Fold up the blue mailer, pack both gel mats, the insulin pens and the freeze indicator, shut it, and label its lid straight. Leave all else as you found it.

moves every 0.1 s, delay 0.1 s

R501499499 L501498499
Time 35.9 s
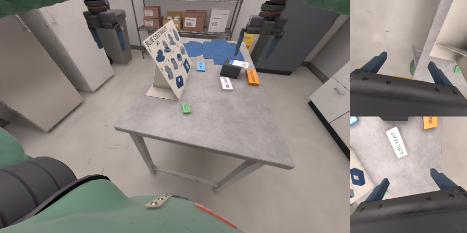C549 R579553382500600500597500476110e667517293 L426552399500600500597500476110e331518318 E514549

E490500
E469500
E448500
E443500
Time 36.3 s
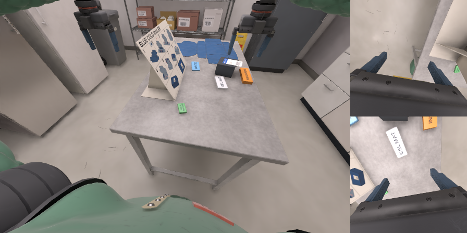C549 R569553387500600500598500483110e663517305 L414552394500600500599500483110e325518306 E510549

E458500
hold
hold
hold
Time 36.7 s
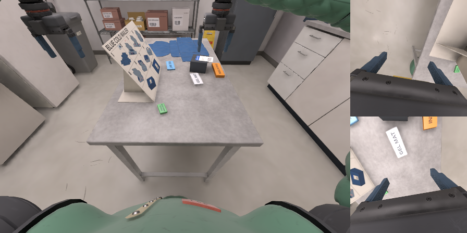C549 R541553397500600500600500500110e647517332 L388552376500600500600500500110e315518275 E500549

hold
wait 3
R501497498 L501497498
R501494498e497498504 L501494498e502494505
R501490499e497494504 L501490499e502490505
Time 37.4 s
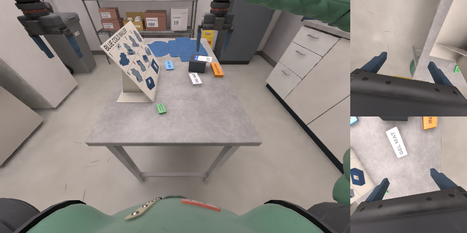C549 R540553397500600500600500501110e647517333 L387552376500600500600500501110e315518274 E500549

R501487499e497490504 L501487499e502486505
R501485499e497488504 L501484499e502484505
R501482499e497485504 L501481499e502481506
R501479499e497482504 L501479499e502479505
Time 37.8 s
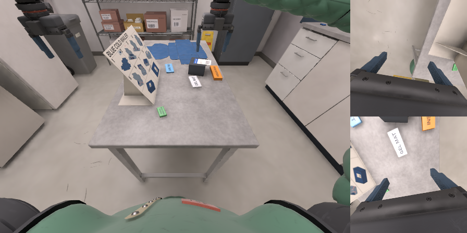C549 R540553397500600500600500501110e647518333 L387552376500600500600500501110e315519274 E500549

R501476499e496480503 L501475499e503476505
R501474499e496481503 L501472499e503477506
R501475499e496482504 L501474499e503478506
R501478499e496482504 L501479499e502479506
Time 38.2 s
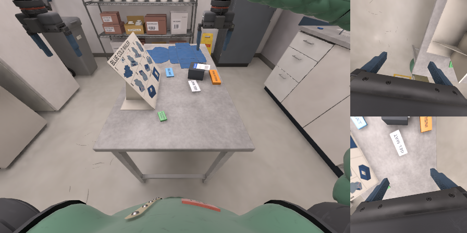C549 R540552397500600500600500501110e647518333 L387550376500600500600500501110e315518274 E500549

R501479499e497482504 L501479499e502479506
R501477499e497481504 L501477499e502477506
R501477498e497480504 L502476498e502476505
R501478498e497481504 L502476498e502476505
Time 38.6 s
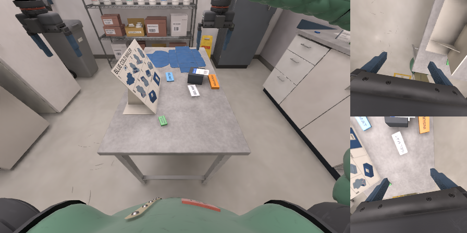C549 R540552397500600500600500501110e647518332 L387551376500600500600500501110e315519274 E500549

R501476499e496481504 L501475499e503476506
R501477499e496481504 L501476499e503477506
R501479499e497482504 L501479499e502479506
R501479499e497482504 L501479499e502478506
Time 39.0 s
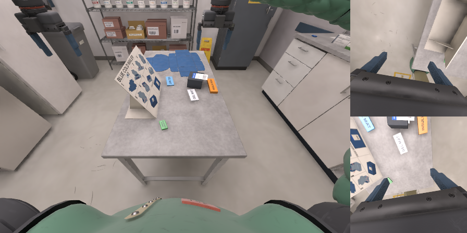C549 R540551397500600500600500501110e647516332 L387550375500600500600500501110e315517273 E500549

R501477499e496481504 L501476499e503476506
R501478498e496482504 L501477498e503477506
R501479498e496482504 L501478498e502478506
R501478499e496481504 L501477499e502477506
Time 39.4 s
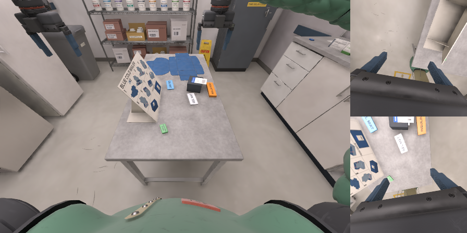C549 R540551397500600500600500501110e647518332 L387550375500600500600500501110e315518273 E500549

R502478499e496482504 L501478499e503477506
R502481499e497484504 L502481499e503479506
R501481499e496484504 L502481499e502480506
R501480498e496484505 L501480498e502480506
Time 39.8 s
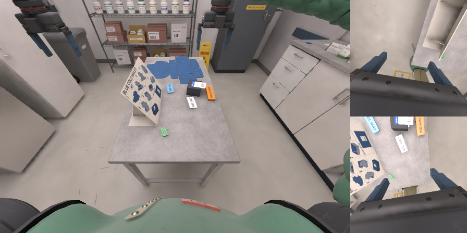C549 R540552397500600500600500501110e647517332 L387551375500600500600500501110e315518273 E500549

R501477498e496481504 L501476498e502478506
R501478498e496481504 L501477498e503477506
R501479499e496483505 L501478499e503478507
R501478499e496482505 L501478499e503478507
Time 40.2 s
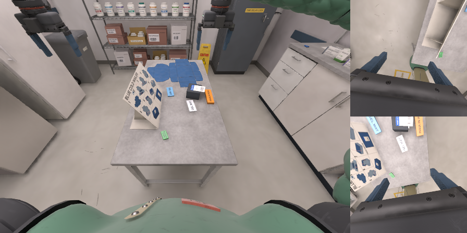C549 R540552397500600500600500501110e647517332 L387551375500600500600500501110e315518273 E500549

R501479499e496482504 L502479499e503477506
R501480499e496484504 L502479499e503478506
R502481498e496485504 L501480498e503480507
R502481498e496485504 L501481498e502481507
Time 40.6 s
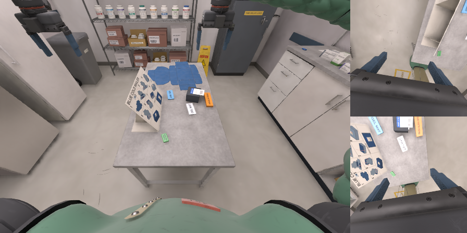C549 R540551397500600500600500501110e647517332 L387550375500600500600500501110e315518273 E500549

R501480499e496483505 L501480499e503480507
R501479499e496482505 L501478499e503478507
R501478498e496482505 L501477498e503477507
R501478498e496481505 L502477498e503476506
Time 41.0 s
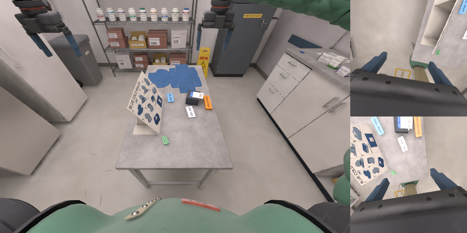C549 R540552396500600500600500501110e647518332 L387551375500600500600500501110e315519273 E500549

R501477499e496481505 L502476499e503476507
R502477499e496481505 L501476499e503476507
R502477498e496480504 L501477499e503475507
R501478498e496481504 L502477498e503476506
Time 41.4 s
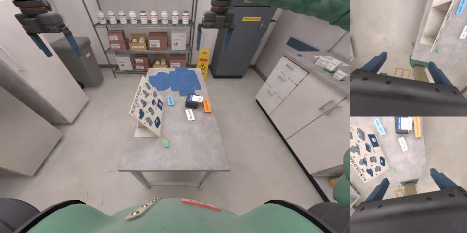C549 R540552396500600500600500501110e647518332 L387551375500600500600500501110e315519273 E500549

R501478499e495482505 L502478498e503478507
R501481499e496484505 L501481498e503479507
R501485498e496485505 L501484499e502479507
R501488498e496488505 L501487499e503482507
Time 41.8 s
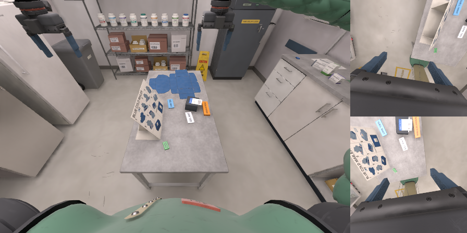C549 R540552396500600500600500501110e647518332 L387551375500600500600500501110e315519273 E500549

R502491499e496493505 L502490498e503488507
R502494499e496498505 L502493498e503494507
hold
hold
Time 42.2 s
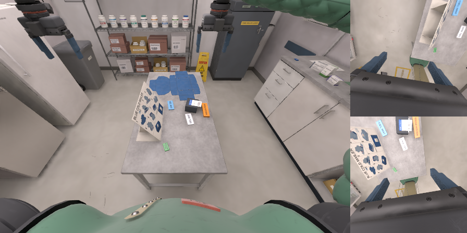C549 R540554396500600500600500501110e647518332 L387553375500600500600500501110e315518273 E500549

hold
B499498502
B497493507
B494487514
B492482521
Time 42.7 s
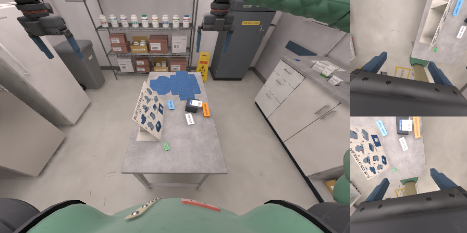C549 R540554396500600500600500501110e648517331 L387553375500600500600500501110e315518272 E500549

B489477526
B487471531
B485465538
B483460544
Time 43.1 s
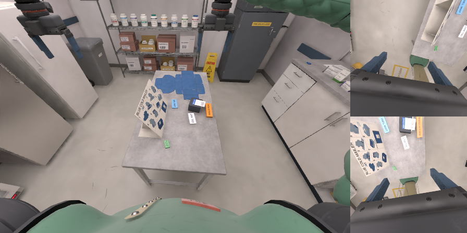C549 R541554396500600500600500500110e649517331 L388552374500600500600500501110e315518272 E500549

B481457547
L501498499 B480453552
B479449557
B477444561
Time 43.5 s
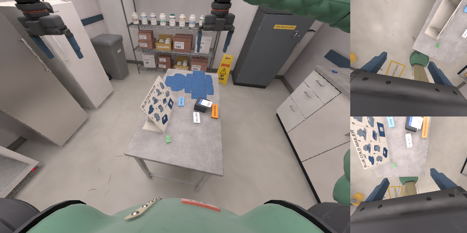C549 R540554396500600500600500500110e648518331 L387552375500600500600500501110e315518273 E500549

B476440564
B475439567
B474438568
B474435570
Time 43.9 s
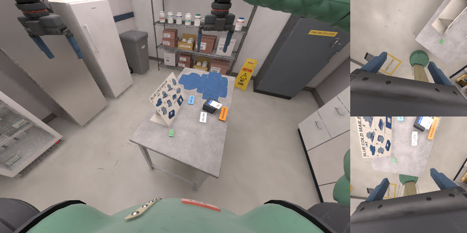C549 R541554396500600500600500500110e649518331 L388552375500600500600500501110e315518273 E500549

B473432574
B474434572
B473433573
B473434572
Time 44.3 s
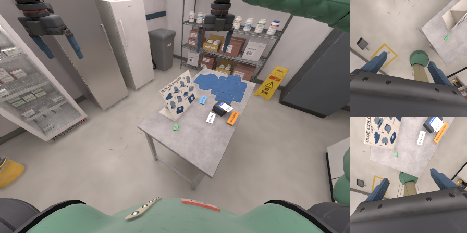C549 R540554397500600500600500501110e648518332 L387553375500600500600500501110e315518273 E500549

B473433573
B474434572
B475437568
B475438567
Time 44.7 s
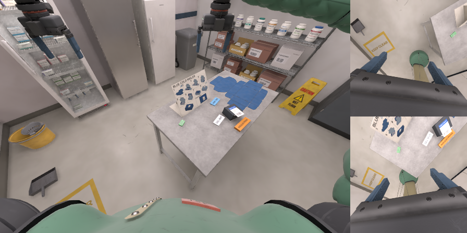C549 R540553397500600500600500500110e648518332 L387552375500600500600500501110e315518273 E500549

B476442563
B477445561
B479449556
B481453551
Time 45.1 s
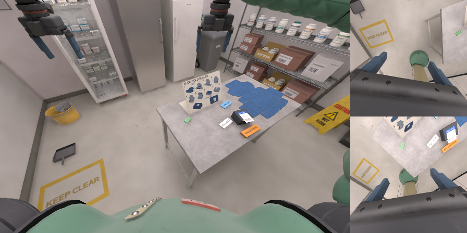C549 R540554397500600500600500501110e647518332 L387552375500600500600500501110e314518273 E500549

B483459545
B484463541
B486469535
B488473530
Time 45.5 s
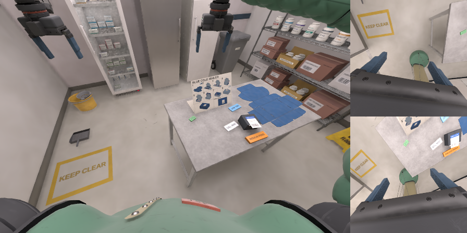C549 R539554397500600500600500501110e647518334 L386552376500600500600500501110e315518270 E500549

B490478524
B493484517
B496490511
B498495506
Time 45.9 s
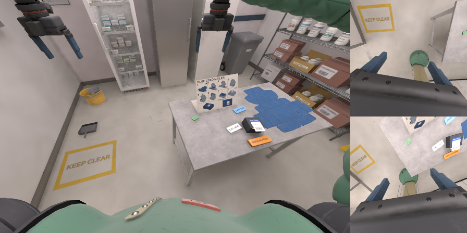C549 R539554397500600500600500501110e647517333 L386552375500600500600500501110e314518273 E500549

B499498502
B500497500
B501494501
B501490502
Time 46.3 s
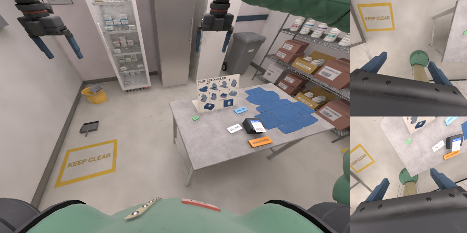C549 R540554397500600500600500501110e647517332 L387553375500600500600500501110e315518273 E500549

B501487502
B500483502
B500481503
B501478503
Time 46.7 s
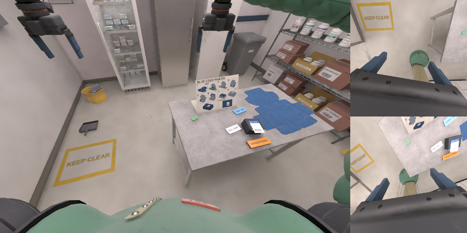C549 R541554396500600500600500500110e649518331 L388552375500600500600500501110e315518273 E500549

B501475504
B501471505
B501469505
B502466505
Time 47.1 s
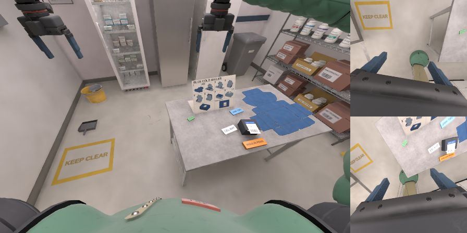C549 R540554396500600500600500501110e648517332 L387553375500600500600500501110e315518273 E500549

B502463506
B501461506
B501458507
B502457507
